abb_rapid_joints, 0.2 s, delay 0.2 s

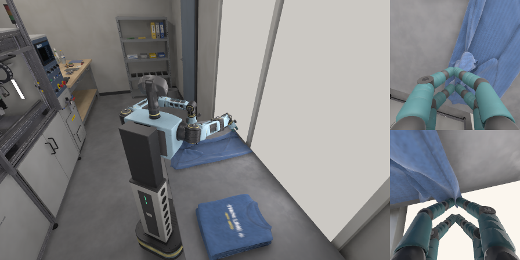R joints 78 22 -106 29 66 -44 -7, 734 -390 881, 52 -35 -77, 76 60 24, 0, tips 18 -6 131, 19 9 131, -19 6 132, -19 -4 132. L joints 92 2 -92 87 -93 89 -39, 421 -80 992, 8 2 -100, -55 -83 -7, 0, tips 19 2 131, 19 -7 133, -19 -7 132, -19 7 132. Torso joints 726. Base. Camera -704 -573 1810, 77 32 -56, 38 -92 1
T_ROB_R: MoveAbsJ [77.8,22.4,-105.6,29.3,66.2,-44.2,-6.7], vmax, fine, tool0;
T_ROB_R: g_MoveTo 0.0;
T_ROB_R: Set_thumb [17.8,-6.1,131.1];
T_ROB_R: Set_index [18.6,9.0,131.3];
T_ROB_R: Set_middle [-18.6,5.5,131.9];
T_ROB_R: Set_ring [-18.6,-3.6,132.3];
T_ROB_L: MoveAbsJ [91.7,1.8,-91.9,87.0,-93.3,89.2,-38.6], vmax, fine, tool0;
T_ROB_L: g_MoveTo 0.0;
T_ROB_L: Set_thumb [18.6,2.0,131.4];
T_ROB_L: Set_index [18.6,-6.8,132.6];
T_ROB_L: Set_middle [-18.6,-7.3,132.4];
T_ROB_L: Set_ring [-18.6,7.5,132.5];
Set_torso [725.6];
Set_base [0.0,0.0,0.0];

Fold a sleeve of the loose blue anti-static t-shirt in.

T_ROB_R: Set_thumb [18.2,22.3,111.6];
T_ROB_R: Set_index [18.6,-31.6,99.6];
T_ROB_R: Set_middle [-18.6,-34.2,98.0];
T_ROB_R: Set_ring [-18.6,37.7,95.7];
T_ROB_L: Set_thumb [18.0,-26.6,110.7];
T_ROB_L: Set_index [18.6,34.7,97.1];
T_ROB_L: Set_middle [-18.6,35.1,96.7];
T_ROB_L: Set_ring [-18.6,-35.0,96.8];
